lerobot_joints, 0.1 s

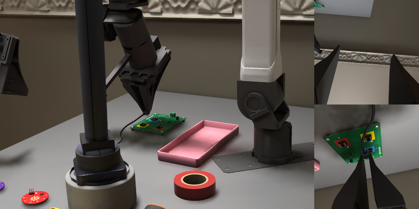R joints 48 1 121 57 120 94, 275 -128 48, 39 -32 -87, 71 70 6, 9. L joints 29 -48 159 2 74 -14, 285 130 117, 63 -68 -38, 76 64 11, 75. Camera -639 54 340, 93 -21 -29, -24 -97 -5
{"right_j1.pos": 48.5, "right_j2.pos": 0.8, "right_j3.pos": 121.0, "right_j4.pos": 57.2, "right_j5.pos": 120.0, "right_j6.pos": 94.4, "right_grip.pos": 12, "left_j1.pos": 29.4, "left_j2.pos": -47.7, "left_j3.pos": 158.5, "left_j4.pos": 2.5, "left_j5.pos": 73.7, "left_j6.pos": -13.7, "left_grip.pos": 100}

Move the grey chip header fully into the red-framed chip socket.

{"right_j1.pos": 48.7, "right_j2.pos": -1.9, "right_j3.pos": 124.6, "right_j4.pos": 56.7, "right_j5.pos": 119.5, "right_j6.pos": 94.7, "right_grip.pos": 0, "left_j1.pos": 29.4, "left_j2.pos": -47.7, "left_j3.pos": 158.5, "left_j4.pos": 2.5, "left_j5.pos": 73.7, "left_j6.pos": -13.7, "left_grip.pos": 100}
